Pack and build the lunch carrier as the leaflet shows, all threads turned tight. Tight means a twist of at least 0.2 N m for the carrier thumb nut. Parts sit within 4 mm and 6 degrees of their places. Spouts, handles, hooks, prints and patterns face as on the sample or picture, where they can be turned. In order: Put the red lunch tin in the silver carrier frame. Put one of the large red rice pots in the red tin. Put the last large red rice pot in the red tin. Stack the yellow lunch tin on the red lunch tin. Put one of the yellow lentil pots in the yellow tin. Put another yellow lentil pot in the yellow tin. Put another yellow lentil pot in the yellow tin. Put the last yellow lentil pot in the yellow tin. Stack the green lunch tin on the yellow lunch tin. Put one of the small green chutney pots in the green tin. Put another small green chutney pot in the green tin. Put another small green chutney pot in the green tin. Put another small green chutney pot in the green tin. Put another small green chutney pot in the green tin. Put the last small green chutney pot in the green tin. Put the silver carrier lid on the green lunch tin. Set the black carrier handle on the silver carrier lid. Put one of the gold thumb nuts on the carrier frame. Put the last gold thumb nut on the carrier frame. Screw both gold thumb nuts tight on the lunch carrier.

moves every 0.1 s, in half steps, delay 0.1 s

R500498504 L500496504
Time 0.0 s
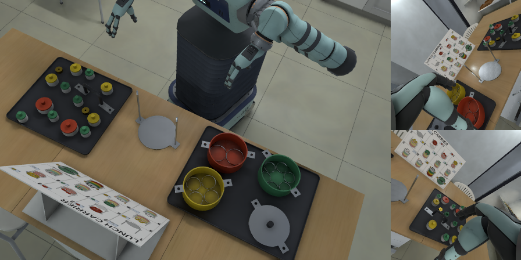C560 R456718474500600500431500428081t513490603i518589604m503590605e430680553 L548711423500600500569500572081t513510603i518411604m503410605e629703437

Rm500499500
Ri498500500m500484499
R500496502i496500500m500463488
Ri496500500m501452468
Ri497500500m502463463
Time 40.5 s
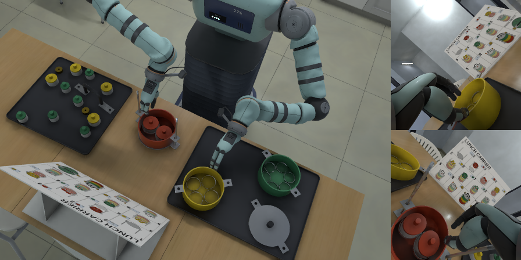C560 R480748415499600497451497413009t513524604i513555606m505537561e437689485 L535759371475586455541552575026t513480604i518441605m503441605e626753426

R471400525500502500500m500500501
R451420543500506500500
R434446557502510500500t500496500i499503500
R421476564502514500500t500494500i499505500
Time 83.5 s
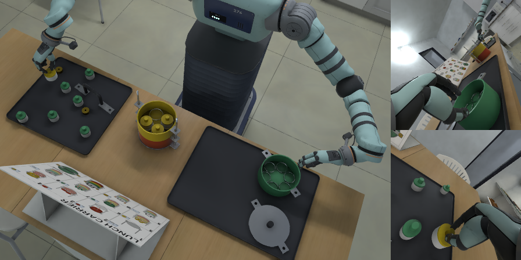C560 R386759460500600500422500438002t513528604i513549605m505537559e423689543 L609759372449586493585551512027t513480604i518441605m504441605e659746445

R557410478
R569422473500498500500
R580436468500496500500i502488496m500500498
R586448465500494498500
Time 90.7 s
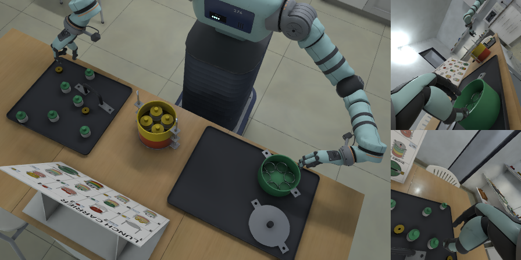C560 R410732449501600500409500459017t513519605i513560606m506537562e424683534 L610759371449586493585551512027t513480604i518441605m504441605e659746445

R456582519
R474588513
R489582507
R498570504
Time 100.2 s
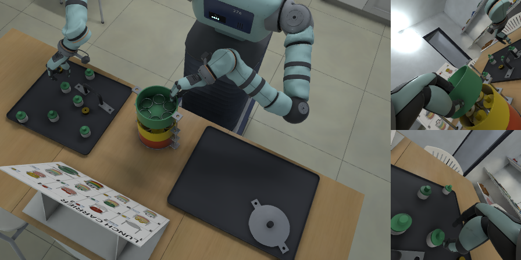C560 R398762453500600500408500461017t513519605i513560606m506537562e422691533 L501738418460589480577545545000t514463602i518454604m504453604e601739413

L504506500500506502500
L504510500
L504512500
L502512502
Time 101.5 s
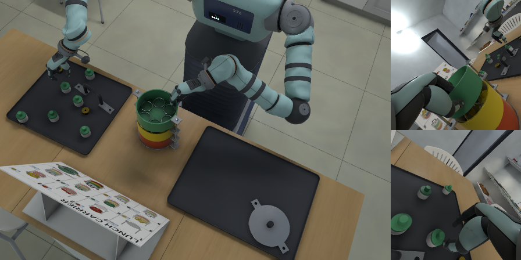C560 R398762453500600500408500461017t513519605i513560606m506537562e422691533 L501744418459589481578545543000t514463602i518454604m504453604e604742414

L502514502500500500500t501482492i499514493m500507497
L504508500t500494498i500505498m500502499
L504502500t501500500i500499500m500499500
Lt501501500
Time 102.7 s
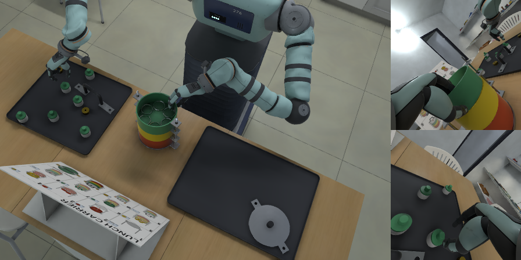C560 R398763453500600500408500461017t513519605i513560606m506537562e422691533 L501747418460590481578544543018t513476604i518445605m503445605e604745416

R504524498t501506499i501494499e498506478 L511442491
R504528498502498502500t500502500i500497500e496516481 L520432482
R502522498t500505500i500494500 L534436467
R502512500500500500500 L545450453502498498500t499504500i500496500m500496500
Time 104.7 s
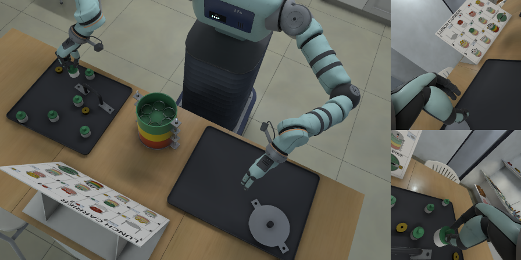C560 R416737446500600500407499464003t513528604i513549606m506537555e423684530 L560748351490599494565511575030t513482604i518439606m503439605e637722416

R594456466500510500500 L564520426505488490500
R596460466500508500500 L562522430505488490500
R596460466500508498500 L551522441505488490500
R596460466500508498500 L541532454505490490500
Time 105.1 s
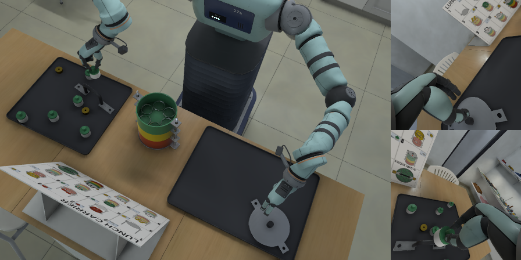C560 R436728439499600500404499471003t513528604i513549606m506537553e427678516 L574753335497600499559503581030t513482604i518439606m503439605e632722414

R596462468500508500500 L530548467501494494500
R596462468500508500500 L518554478
R596460466500508498500 L509542491
R596462466500508498500 L502524500
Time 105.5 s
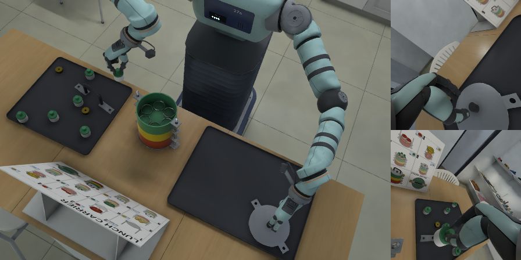C560 R458720431499600500403500477003t513528604i513549606m506537553e436670500 L581764327500600500556500583030t513482604i518439606m503439605e626725412

R596466468500510500500
R592478470500510500500 L500498504
R584504471500508500500
R569532477
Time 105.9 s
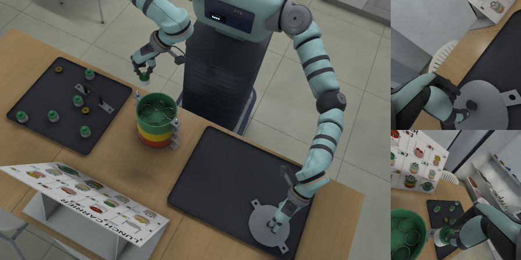C560 R479715423499600501401500485003t513528604i513549606m506537553e451664485 L581766327500600500556500583030t513482604i518439606m503439605e626726413

R546556487498502498500
R523562494
R508548499 L498494504
R502526502
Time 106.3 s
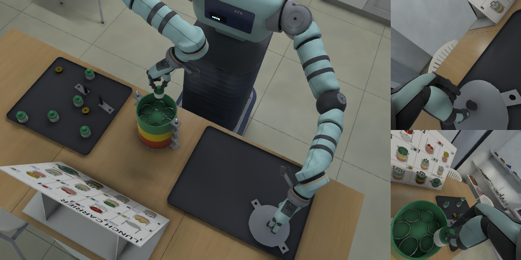C560 R488727420500600501401500486003t513528604i513549606m506537553e458669475 L581766327500600500556500583030t513482604i518439606m503439605e626726413

R500508504
hold
hold
R498498502
hold
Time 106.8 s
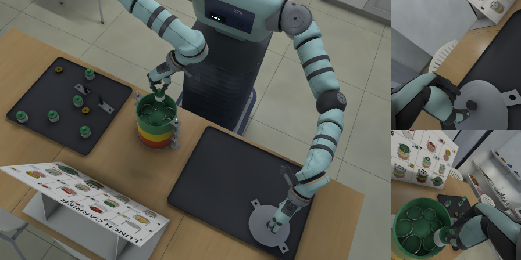C560 R488729420500600500401500486003t513528604i513549606m506537553e458672474 L581766327500600500556500583030t513482604i518439606m503439605e626726413

hold
L497494506
L495494506
hold
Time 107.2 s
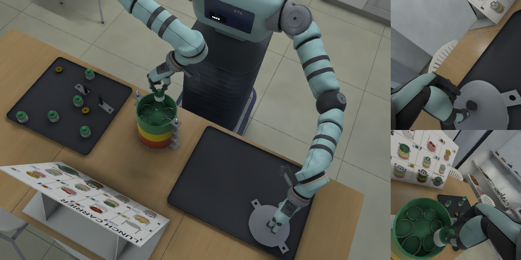C560 R488730420500600501401500486003t513528604i513549606m506537553e458672474 L581766327500600500556500583030t513482604i518439606m503439605e626726413

hold
hold
R500506504498500504500
R499518506497500506500
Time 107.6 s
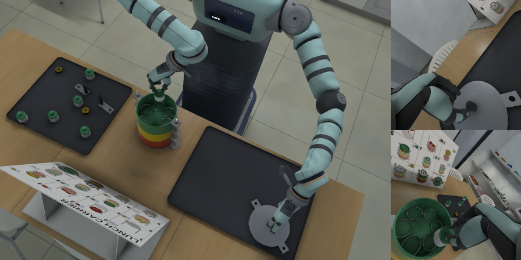C560 R488730420500600500401500486003t513528604i513549606m506537553e458672474 L580766327500600500556500583030t513482604i518439606m503439605e626726413

R499534506500500504500
R498544504500500502500
R498538502
R500528504
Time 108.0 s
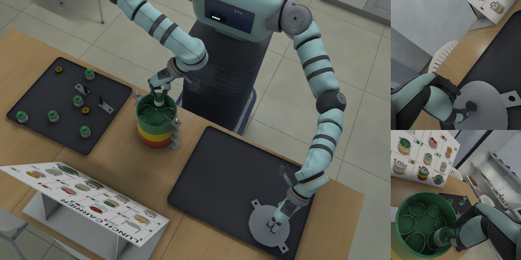C560 R487738420497600500401497486003t513528604i513549606m506537553e458675471 L580766327500600500556500583030t513482604i518439606m503439605e626726413

R500518504
R500512504t502510497i502490496
R500506502t501503499i501496499
R498502502t500499500i500501500
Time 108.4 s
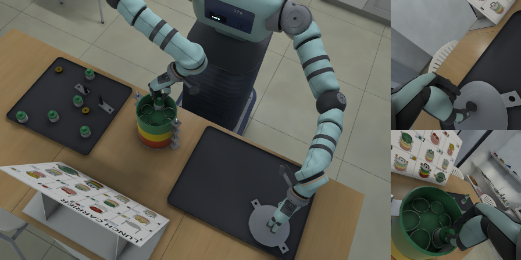C560 R488743420497600499401497486003t513527604i513549606m506537553e458679470 L580766327500600500556500583030t513482604i518439606m503439605e626726413

Ri500501500
Rt499498500i499502500
R500488504t500498500i500502500
R498474504t500496500i499504500
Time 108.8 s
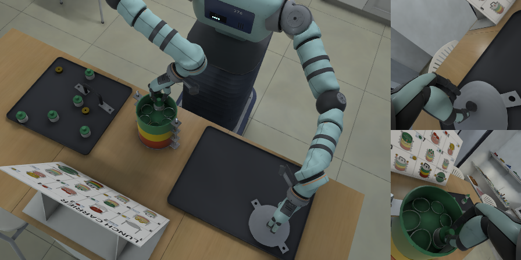C560 R487743420497600500401497486006t513525605i513551606m506537553e458679470 L580766327500600500556500583030t513482604i518439606m503439605e626726413

R492452501t500497500i500504500m500500501
R484436498t500499500m500500503
R464434496500498500500t500501500
R443440492500496500500t499500500i500502500m500499506
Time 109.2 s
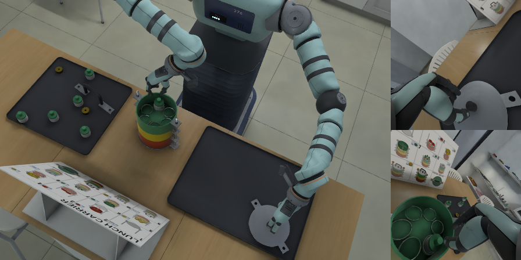C560 R485732420497600499401497486011t513523605i513555606m506537555e457673473 L580766327500600500556500583030t513482604i518439606m503439605e626726413

R423464488500488500500t500496500i500505500
R409488484500478498500m499500504
R405504484500478498500m499501503 L498496504
R405514484500482500500m500500502
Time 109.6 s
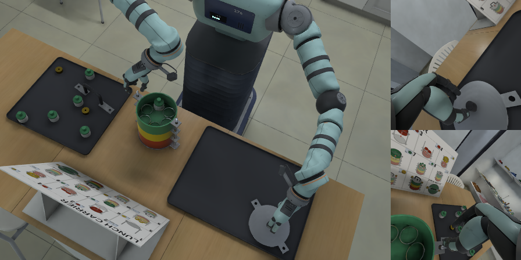C560 R467726416498600500403498474015t513520605i513559606m505536560e449670482 L580766327500600500556500583030t513482604i518439606m503439605e626726413

R405518482500482500500m500500502
R405520482498482500500i500500499e457542528
R407524484498482498500
R409532484500480498500
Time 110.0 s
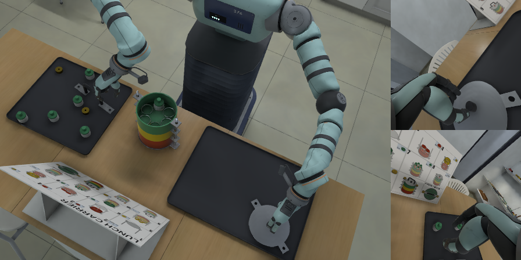C560 R447731411499600500408499461017t513519605i513560605m505536562e439677489 L580766328500600500556500583030t513482604i518439606m503439605e626727413

R415544485500480500500
R425558488498484500500
R441572490
R456582493498498500500
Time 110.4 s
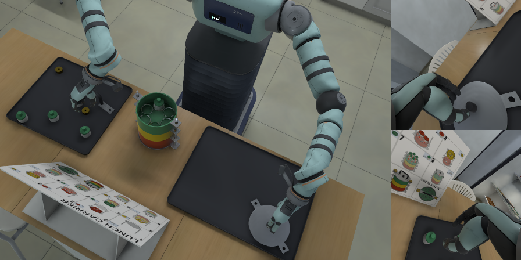C560 R429743408500600501414500450017t513519605i513560605m505537562e433686493 L580766328500600499556500583030t513482604i518439606m503439605e626727412

R474580495
R486570499
R494548501
R500528502
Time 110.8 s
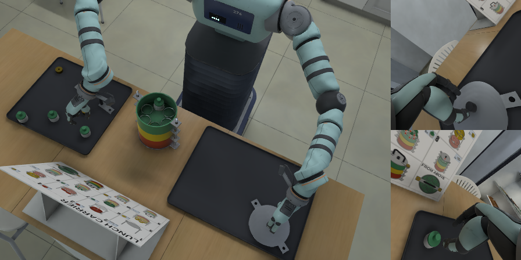C560 R423759407500600500414501450017t513519605i513560605m505537562e431695491 L580766327500600500556500583030t513482604i518439606m503439605e626727412

R502512502
hold
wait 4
R502496502
hold
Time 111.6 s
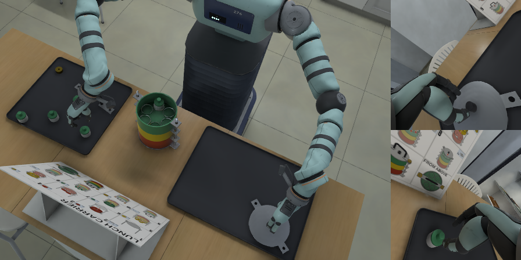C560 R423762406500600500414500450017t513519605i513560605m505537562e431698491 L580766328500600500556500583030t513482604i518439606m503439605e626727412

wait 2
Lt500501500i500498500
Lt500507501i501492501m500495501
Lt500517501i501481501m501486501
Lt500524500i502478500m502477501
Lt500523498i502480498m502476499
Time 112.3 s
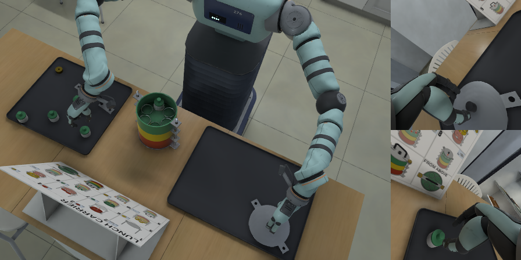C560 R423762406500600500414500450017t513519605i513560605m505537562e431698491 L580766328500600500556500583042t512488605i518431607m503435606e626727412

Li501488497
hold
hold
hold
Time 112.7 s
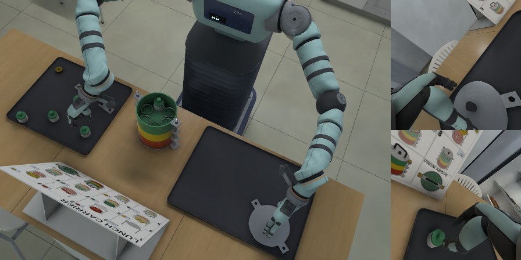C560 R423762406500600500414500450017t513519605i513560605m505537562e431698491 L580766328500600500556500583081t512510604i520413605m505411605e626727412

R502504502 Lt500495501i500505500m500506500
R502512502t500503500i500499500 Lt500489501i500511500m500512500
R502524500500498500500t500505500i500496500 Lt500487501m500512500
R500532500t500505500 Lt500487500m500512500
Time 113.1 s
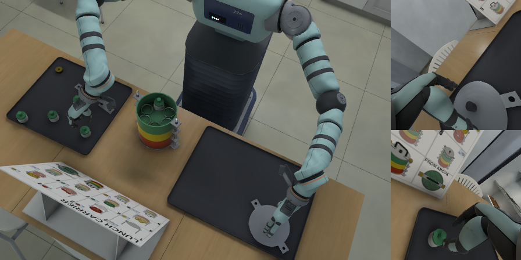C560 R424764406500600500414500450016t513519605i513560605m505537562e431699490 L580766328500600500556500583076t513506604i519418607m505416605e626727412

R500528502t500505500 Lt500489500i501506499m500512500
R500516502t500504500i500496500 Lt500488500i501511500m500512500
Rt500505500 Lt500488500i500512500m500512500
R502500504t500505500i500496500 Lt500494500i500511500m500505500
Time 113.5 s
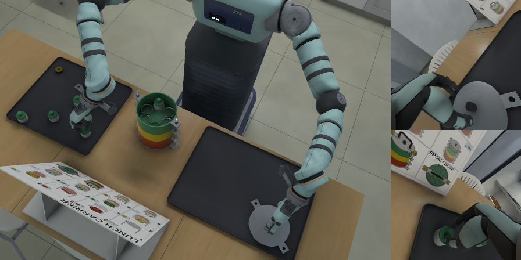C560 R423770406500600500414500449009t513525605i513556605m505537562e432702489 L580766327500600500556500583049t513491605i520429605m505431605e626727412

Rt500505500i500496500 Lt500497500i500505500m500505500
Rt500505500i500496500 Lt500497500i500503500
R500496502t500502499i500499499 Lt500499500
R500494502t500506497i500494498m500500499 Lt501494499i500504499m500504499
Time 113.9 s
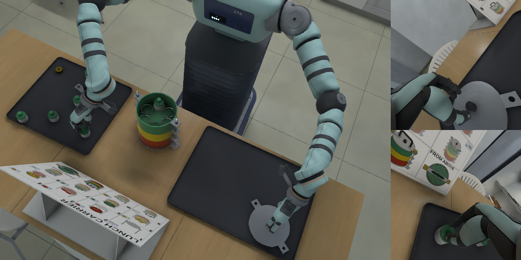C560 R424770406500600500414500449003t513529605i513553606m505537562e432702489 L580766328500600500556500583033t513485605i520439605m505438605e626727412

R500486502t501511496i502490497m500500497 Lt500499500i500501500m500501500
R502474502t501512496i502489497 Lt500499500
R506452503m500500497 Lm500498500
R510430501i501489496m500500497 Li500499500m500499500
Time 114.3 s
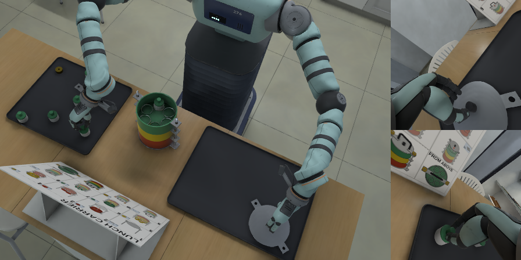C560 R424768406500600500414500449001t513531604i514552605m505537560e432701490 L580766327500600500556500583029t513482604i520440605m505441605e626727412

R520416500
R532408499m500500497
R547410497500504500500
R559416494500510500500
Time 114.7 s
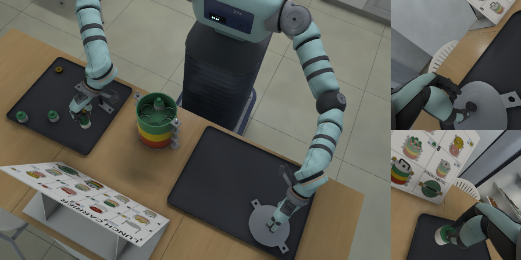C560 R428751406500600500414500449001t513530604i513552605m505537557e432691491 L580766328500600500556500583030t513482604i520439605m505440605e626727412

R571428494502516500500m500500498
R579438492502522500500
R585446491500522500500
R587452491500518500500m500501498
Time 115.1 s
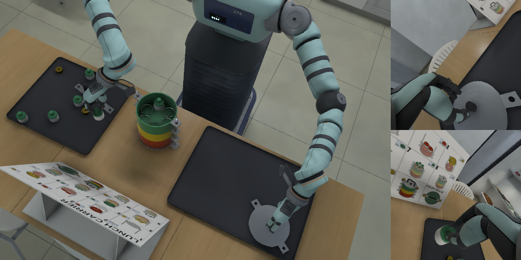C560 R443735404500600500409500459001t513530604i513552605m505537555e440681485 L580766328500600500556500583030t513482604i520439605m505439605e626727412

R589456491500518500500
R591458492500518500500
R591460492500516500500e567482457
R587464493500516500500e569486459
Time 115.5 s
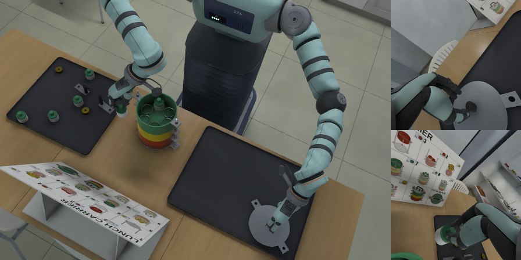C560 R463726401500600500404500473002t513531604i513552605m505538553e453674476 L580766327500600500556500583030t513482604i520439605m505439605e626727412

R577478494500518500500e566494463
R565494495500516498500
R547520497500508498500
R530540499
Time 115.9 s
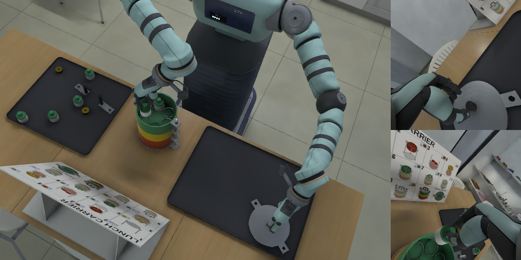C560 R481721400500600500401500485002t513531604i513552605m505538553e467671469 L580766328500600500556500583030t513482604i520439605m505439605e626726413

R514538501
R504524502
R500512504
hold
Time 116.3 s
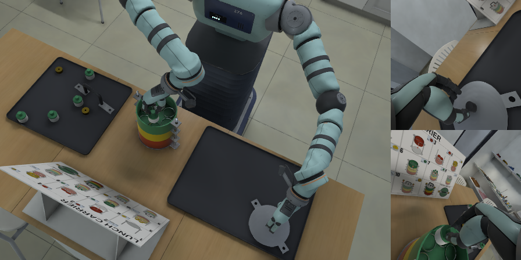C560 R485729399500600500401500486002t513531604i513552605m505538553e468675466 L580766327500600500556500583030t513482604i520439605m505439605e626726413

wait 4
R498496504
hold
hold
hold
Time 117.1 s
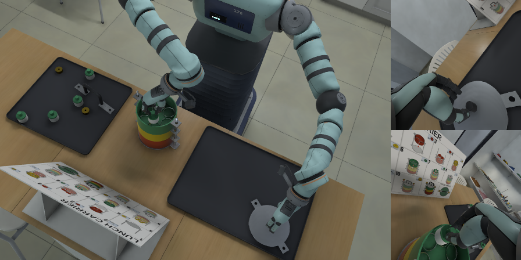C560 R485730399500600500401500486002t513531604i513552605m505538553e468676466 L580766327500600500556500583030t513482604i520439605m505439605e626726413

R502506504498502504500
R506518505497500508500
R506534505497500506500
R502542504
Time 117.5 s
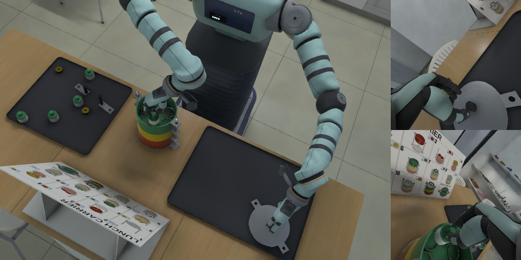C560 R485733399497600499401497486002t513531604i513552605m505538553e469677465 L580766327500600500556500583030t513482604i520439605m505439605e626726413

R498538502500500500500
R498528502
R500520504
R502512504t500508497i501491497
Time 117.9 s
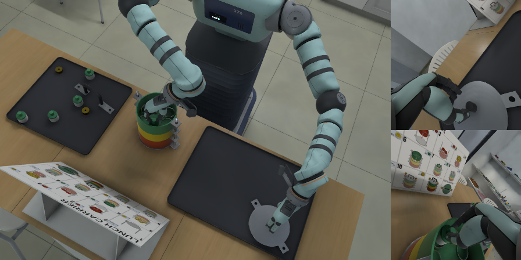C560 R485741399496600499401496486002t513531604i513552605m505538553e468681463 L580766327500600500556500583030t513482604i520439605m505439605e626726413

R500506504t500503499i500497499
R500502504t500499500i500501500
Rt500499500
Rt500498500i500502500
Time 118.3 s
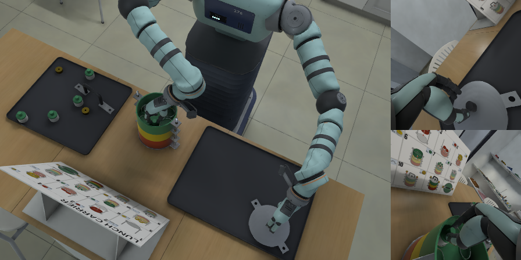C560 R486743399496600499401496486004t513529604i513553605m505538553e468683463 L580766327500600500556500583030t513482604i520439605m505439605e626726413

R498486504
R498470504
R493448509t500498500m500500501
R484430518t500497500i500499500m500498503e488466519
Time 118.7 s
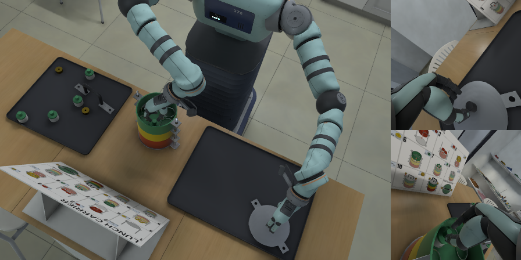C560 R485739399496600499401496486006t513528604i513555605m505538553e468681464 L580766327500600500556500583030t513482604i520439605m505439605e626726413

R472430533t500497500m500499503e475464527
R461442544500498500500t500495500i500502500m500499506e462466536
R455462547500486500500t500493500i500506500m500500505
R452482549502476500500
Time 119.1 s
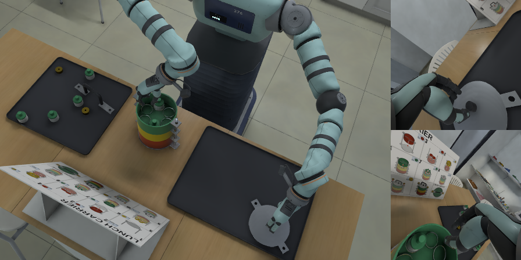C560 R479726407496600498401496484009t512524604i513555605m505536557e462672471 L580766328500600500556500583030t513482604i520439605m505439605e626726413

R443496560502472498500
R434506573502474498500m500500502
R429510579502476498500m500500503
R429510579502476498500
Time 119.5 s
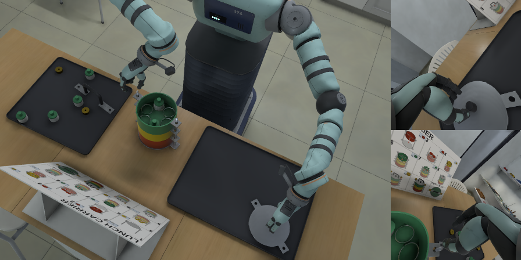C560 R466726420498600498407497464017t512519604i513560605m505536561e445670486 L580766327500600500556500583030t513482604i520439605m505439605e626726412

R427512579502476500500
R427514577502476500500
R429512577502476498500
R429512579502476498500
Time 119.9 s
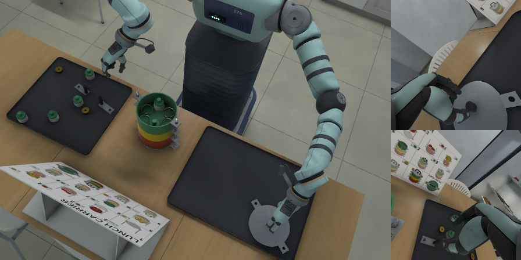C560 R450729437498600498415498447017t512519604i513560605m505536563e430674509 L580766328500600500556500583030t513482604i520439605m505439605e626726412

R427512579502476500500
R427514577502476500500
R434518571502474498500
R441524566502470498500
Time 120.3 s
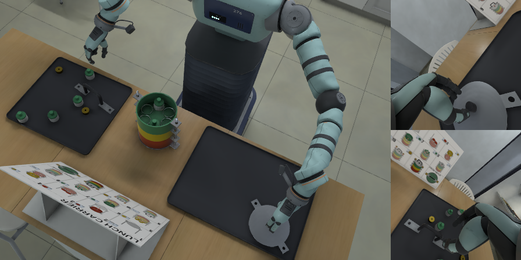C560 R434733454499600499427499432017t512519604i513560605m505536563e425681537 L580766328500600500556500583030t513482604i520439605m505439605e626726412

R450530555500476498500
R457540548500484500500
R461558542500490500500
R466576539
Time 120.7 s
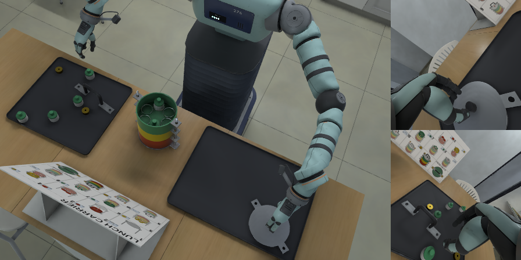C560 R423742465500600500439500420017t512519604i513560605m505536563e428686557 L580766328500600500556500583030t513482604i520439605m505439605e626726412

R477580528
R488574517
R495554508
R500532504
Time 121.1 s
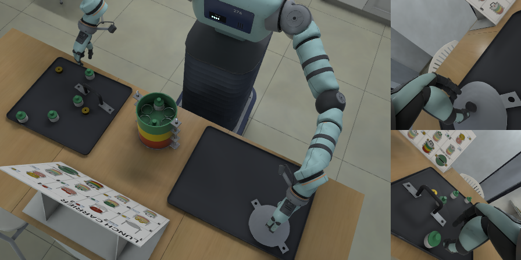C560 R418759470501600500440500420017t512519604i513560605m505536563e429687559 L580766328500600500556500583030t513482604i520439605m505439605e626726412

R502514502
hold
hold
hold
hold
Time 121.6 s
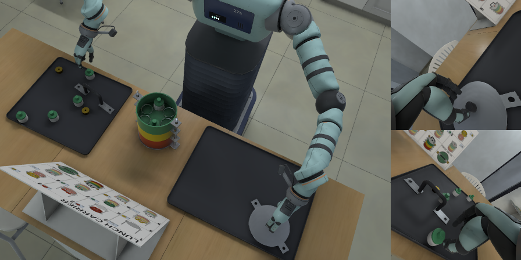C560 R418762470500600500440500420017t512519604i513560605m505536563e428687557 L580766328500600500556500583030t513482604i520439605m505439605e626726412

hold
R502496500
R502496498
hold
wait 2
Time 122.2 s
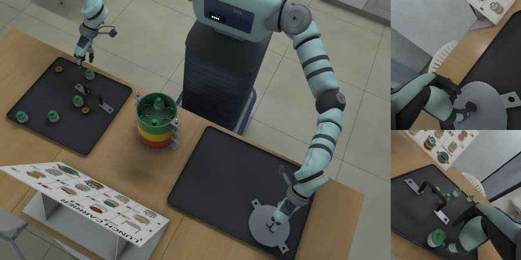C560 R418762470500600500440500420017t512519604i513560605m505536563e428687557 L580766328500600500556500583030t513482604i520439605m505439605e626726412

R502504502
R502512502t500502500i500498500
R502522500502500502500t500505500i500496500
R502530500
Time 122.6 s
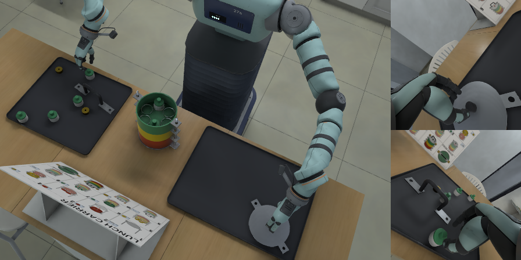C560 R419765470500600500440500420016t512519604i513560605m505536563e428687556 L580766328500600500556500583030t513482604i520439605m505439605e626726412

R502526500t500504500i500496500
R500516500t500504500i500496500
R502506502i500496500
R502500502t500503500i500496500
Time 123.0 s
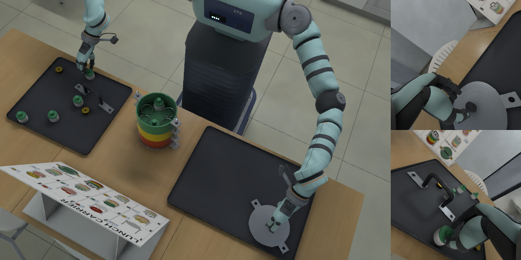C560 R419770469500600501440500420008t513525604i513555605m505536563e426688553 L580766328500600500556500583030t513482604i520439605m505439605e626726412

Rt500504500i500496500
Ri500496500
Rt500504500i500495500
R502494502t500502499i500497499
